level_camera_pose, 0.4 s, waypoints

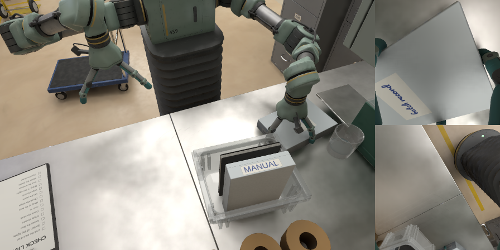R -257 498 593, 0 100 0, 71 0 71, 142, tips 0 -108 127, 95 55 129, -96 55 129. L 290 691 542, 6 100 2, -89 6 -45, 142, tips 0 70 149, 79 -37 142, -82 -39 140. Camera 717, -5 76 64, 100 7 0
R436624398500600500571500571142t500500500i500500500m500500500 L572673385506600502411506455142t500500500i500500500m500500500

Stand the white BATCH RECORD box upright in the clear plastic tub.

Rt500499499i501500500 L569669385506600502411506455135t500494501i466509509m533509510
